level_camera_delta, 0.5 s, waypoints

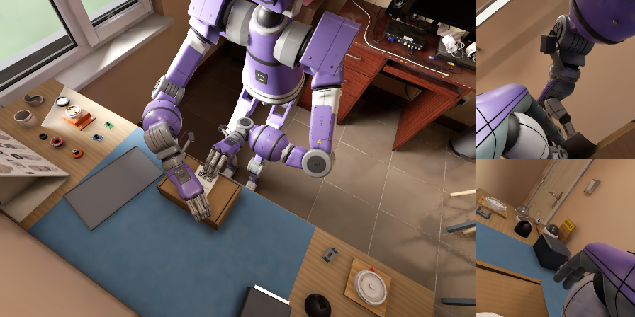R -56 675 233, 19 94 -28, 53 -34 -78, 80, tips 15 0 125, 21 95 125, 4 94 126, -12 94 122. L -36 683 344, -44 47 -77, 24 88 40, 0, tips 16 -41 124, 21 -53 125, 4 -54 125, -12 -48 121. Base. Camera 786, 8 86 50, 100 -9 0

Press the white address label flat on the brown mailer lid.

R500508500500501499499t500500500m500500500r500500500 L499496498500502500500t500501500i500500500m500500500r500501500 B500500500
